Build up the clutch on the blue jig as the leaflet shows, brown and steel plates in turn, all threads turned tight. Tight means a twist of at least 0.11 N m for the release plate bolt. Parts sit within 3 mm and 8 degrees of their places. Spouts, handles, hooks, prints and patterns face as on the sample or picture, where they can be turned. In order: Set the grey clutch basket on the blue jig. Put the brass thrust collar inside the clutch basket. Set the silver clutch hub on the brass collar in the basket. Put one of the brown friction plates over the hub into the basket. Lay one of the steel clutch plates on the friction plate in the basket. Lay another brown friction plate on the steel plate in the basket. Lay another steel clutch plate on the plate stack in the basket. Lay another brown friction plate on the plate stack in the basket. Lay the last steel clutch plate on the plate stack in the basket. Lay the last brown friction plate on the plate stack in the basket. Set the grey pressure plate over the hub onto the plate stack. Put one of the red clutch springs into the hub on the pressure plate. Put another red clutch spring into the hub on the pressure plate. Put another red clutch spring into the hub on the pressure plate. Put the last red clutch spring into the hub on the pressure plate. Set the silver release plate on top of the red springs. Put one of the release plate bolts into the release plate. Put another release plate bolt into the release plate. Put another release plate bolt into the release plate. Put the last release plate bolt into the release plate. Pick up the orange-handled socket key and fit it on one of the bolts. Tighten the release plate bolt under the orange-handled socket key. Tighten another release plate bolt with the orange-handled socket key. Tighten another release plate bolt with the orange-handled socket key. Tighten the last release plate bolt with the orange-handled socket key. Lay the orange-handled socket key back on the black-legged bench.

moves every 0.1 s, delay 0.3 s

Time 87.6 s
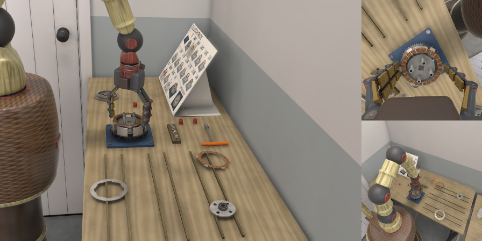C526 R468663581499600500406499534114e423500571

R501501501
R501502501500501500500
R500504501
R500505500
R499505499
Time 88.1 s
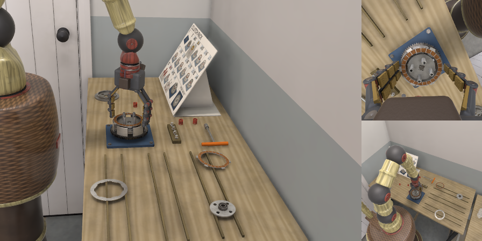C526 R468664582499600500406499534114e424501571

R499504499
hold
hold
R499499499
